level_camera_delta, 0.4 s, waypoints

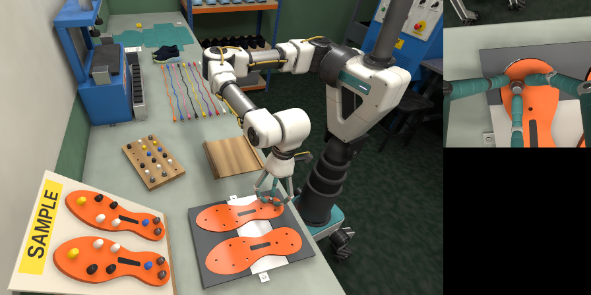R 169 654 474, 0 100 -1, -32 0 -95, 23, tips 0 -18 200, 15 9 199, -15 9 199. Base. Camera 1529, 1 67 74, 100 -2 0

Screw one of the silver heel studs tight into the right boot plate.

R500500500500495500495t500504500i498499500m503498500 B500500500
